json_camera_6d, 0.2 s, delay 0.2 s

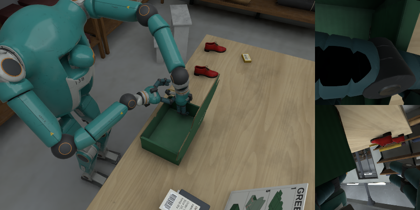R 68 -71 1089, 81 -25 52, -49 -77 40, 70, tips 0 -43 145, 12 43 147, -12 43 147. L 133 29 1098, 19 61 77, 45 -75 49, 5, tips 0 18 144, 12 -4 145, -12 -5 145. Base. Camera 1674, -1 -66 -75
{"right": {"position": [0.068, -0.071, 1.089], "rotation": [-0.307, 0.582, 0.753, -0.492, -0.775, 0.397], "gripper": 0.070, "thumb": [0.000, -0.043, 0.145], "index": [0.012, 0.043, 0.147], "middle": [-0.012, 0.043, 0.147]}, "left": {"position": [0.133, 0.029, 1.098], "rotation": [-0.873, -0.252, 0.418, 0.449, -0.749, 0.488], "gripper": 0.005, "thumb": [0.000, 0.018, 0.144], "index": [0.012, -0.004, 0.145], "middle": [-0.012, -0.005, 0.145]}, "base": [0.000, 0.000, 0.000]}

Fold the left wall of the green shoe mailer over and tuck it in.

{"right": {"position": [0.066, -0.070, 1.085], "rotation": [-0.342, 0.558, 0.756, -0.479, -0.796, 0.370], "gripper": 0.080, "thumb": [0.000, -0.053, 0.145], "index": [0.012, 0.044, 0.147], "middle": [-0.012, 0.044, 0.147]}, "left": {"position": [0.134, 0.031, 1.103], "rotation": [-0.874, -0.254, 0.413, 0.448, -0.749, 0.488], "gripper": 0.014, "thumb": [0.000, 0.023, 0.144], "index": [0.012, -0.009, 0.145], "middle": [-0.012, -0.010, 0.146]}, "base": [0.000, 0.000, 0.000]}
